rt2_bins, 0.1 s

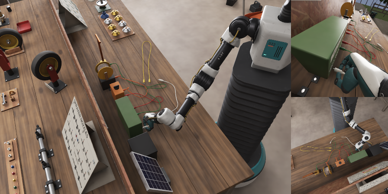R 457 -526 35, 33 -20 -92, -68 -73 -9, 2, tips 18 34 107, 18 57 108, 7 45 64, -10 42 57, -22 42 52. Base. Camera 1164 -134 1313, -56 -30 -78, -41 91 -5

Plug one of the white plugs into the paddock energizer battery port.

0 129 127 128 128 128 128 255 128 128 128 128 128 128 128 128 128 128 128 128 128 128 128 128 128 128
